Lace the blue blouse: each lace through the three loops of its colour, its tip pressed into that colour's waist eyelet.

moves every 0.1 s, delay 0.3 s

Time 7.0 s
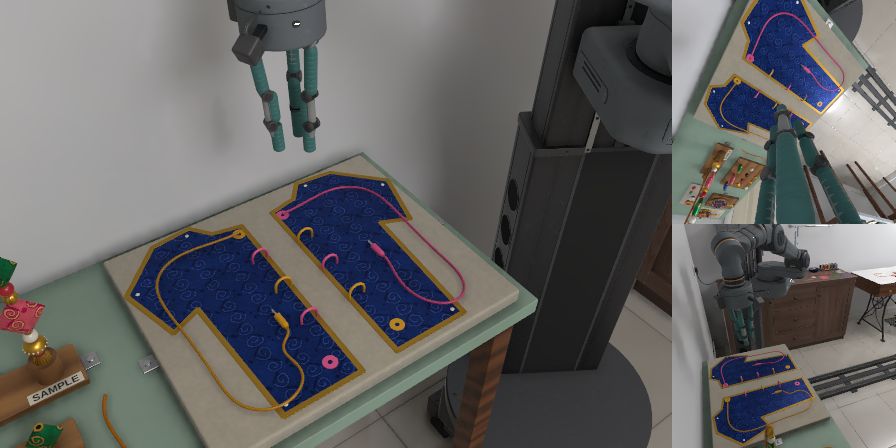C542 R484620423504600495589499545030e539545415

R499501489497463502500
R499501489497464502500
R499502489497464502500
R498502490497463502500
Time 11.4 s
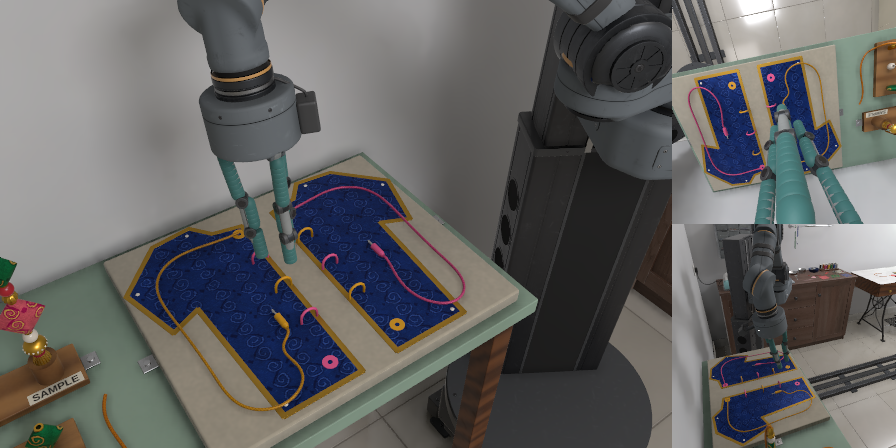C542 R480639391511598485459491409030e524541412

R500520499e500521500
R500521500e500522500
R500522500e500523500
R500523500e500523500
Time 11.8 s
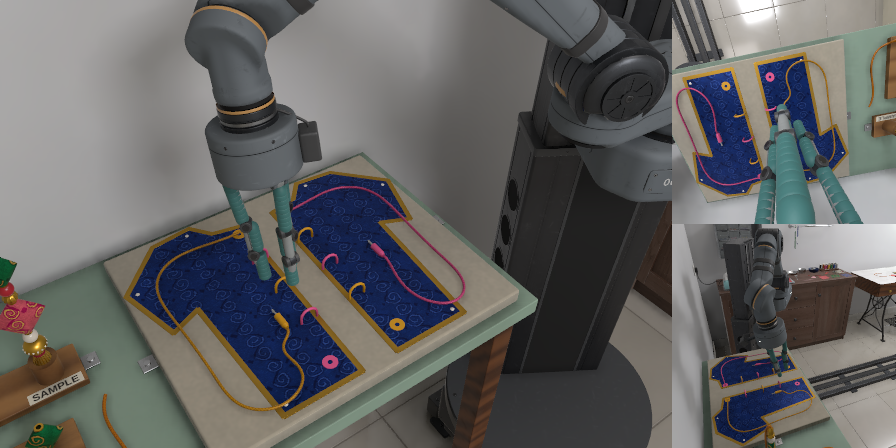C542 R480649391511598485459491409030e524550412

R500521500e500522500
R500520500e500521500
R500518500e501520500
R500513500e502517500
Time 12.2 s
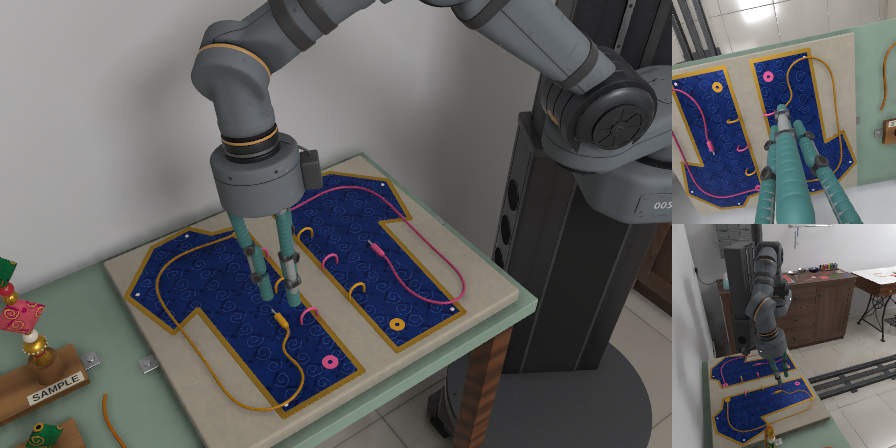C542 R480657391511598485459491409030e524558412

R500506500e501510500
hold
hold
R500501500
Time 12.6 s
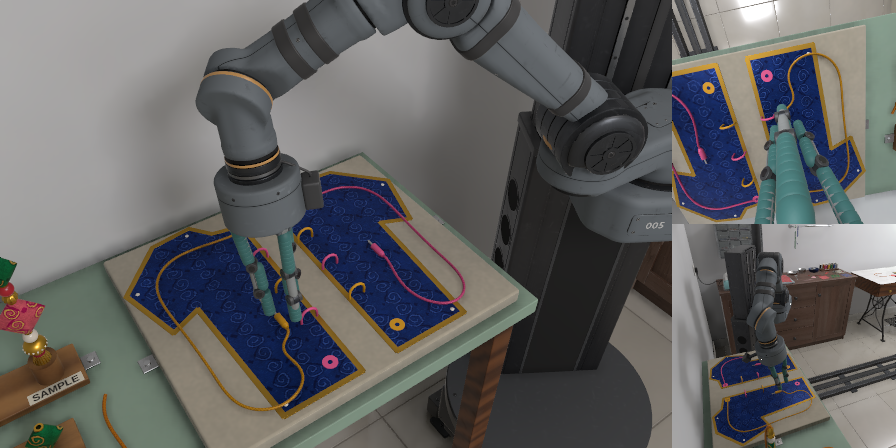C542 R480664391511598485458491410030e524566412

hold
R500501500500500500492
R500505500
R499510500
R499516500
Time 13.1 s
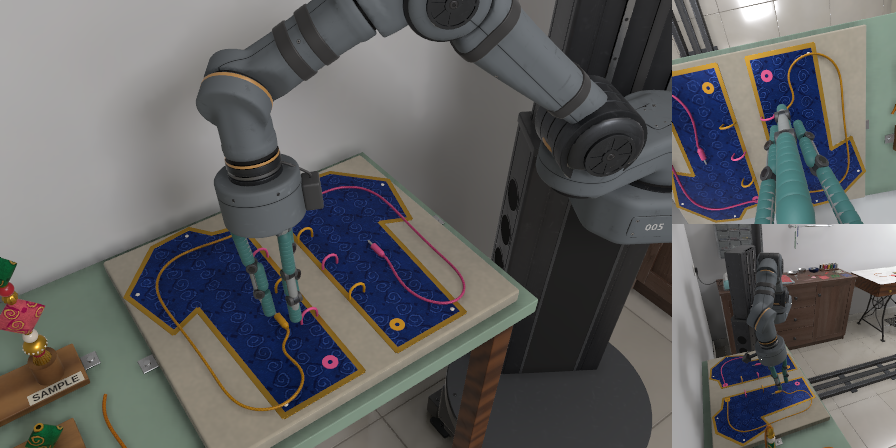C542 R480664391511598485459491410030e525567412

R499521500
R500518500
R500511500499500500486
R499504500
